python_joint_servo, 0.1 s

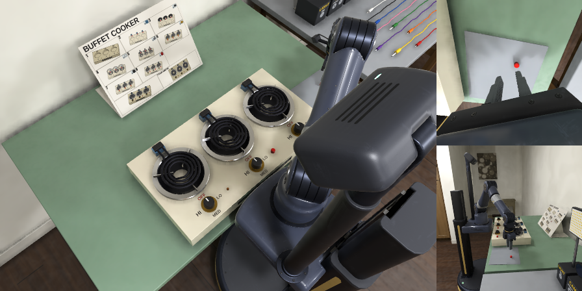R joints 60 57 64 0 60 -84, 338 -486 84, -1 1 -100, 40 -91 -1, 30. Torso joints 530. Base. Camera -62 429 1118, 37 -33 -87, -66 -75 0
arm.servo_j([1.052, 0.999, 1.115, 0.000, 1.041, -1.467])
arm.gripper.move(0.030)
torso.move(0.530)
base.move(0.000, 0.000, 0.000)

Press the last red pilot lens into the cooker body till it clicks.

arm.servo_j([1.053, 1.090, 1.025, 0.000, 1.032, -1.469])
